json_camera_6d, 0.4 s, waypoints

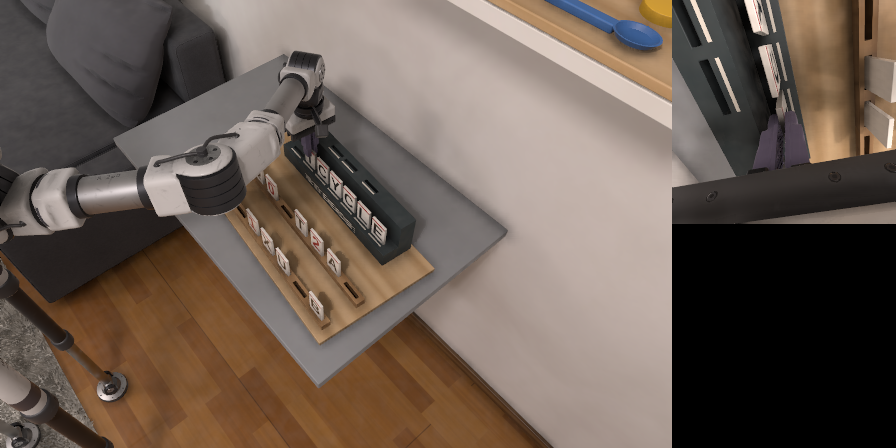R -59 -172 1227, 0 59 81, -82 46 -33, 5. Base. Camera 987, 0 -59 -81
{"arm": {"position": [-0.059, -0.172, 1.227], "rotation": [0.571, 0.661, -0.487, -0.821, 0.462, -0.335], "gripper": 0.005}, "base": [0.000, 0.000, 0.000]}

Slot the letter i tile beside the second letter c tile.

{"arm": {"position": [-0.059, -0.172, 1.228], "rotation": [0.578, 0.657, -0.484, -0.816, 0.468, -0.339], "gripper": 0.020}, "base": [0.000, 0.000, 0.000]}
